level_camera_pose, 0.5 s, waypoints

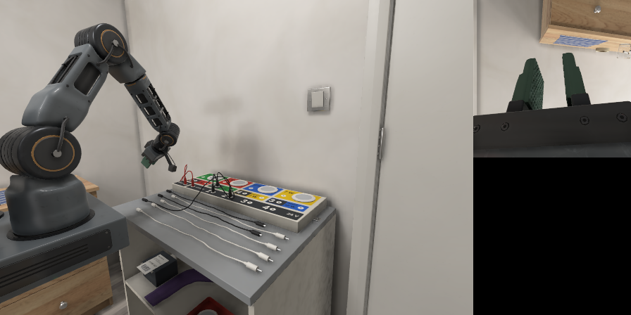R -380 178 913, -65 63 42, -37 22 -90, 26. Base. Camera 1140, -1 18 98, 100 3 0
R405544478435563542463522410026 B500500500

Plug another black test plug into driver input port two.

R398559481434558548443503418026
